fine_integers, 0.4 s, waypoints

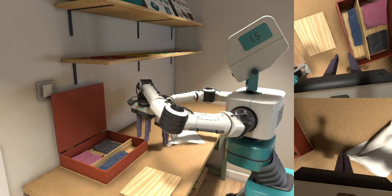R 481 119 24, 0 -1 -100, -34 -94 1, 2. L 455 357 153, 8 0 -100, 100 0 8, 38. Base. Camera -179 1092 596, 62 -75 -25, -77 -63 -1
48116,11948,2357,30874,-5463,31,170,45496,35682,15273,21846,21744,855,3842,0,0,0

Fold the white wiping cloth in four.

48171,12133,2257,30946,-5608,64,870,45511,35683,15261,21844,21745,846,3842,5,6,4
